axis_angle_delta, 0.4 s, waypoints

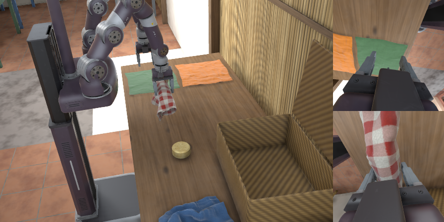R 369 -58 161, 1 1 -100, 100 -3 1, 71. L 321 219 198, -1 0 -100, -100 3 1, 69. Base. Camera 181 -1540 1011, 11 83 -54, 98 -18 -8

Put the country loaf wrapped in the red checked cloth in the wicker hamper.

right position: 0.0 0.0 4.6; rotation: 0.42 -0.91 -0.02 0.1; gripper: 6.8
left position: 0.0 0.0 4.6
base: 0.0 0.0 0.0
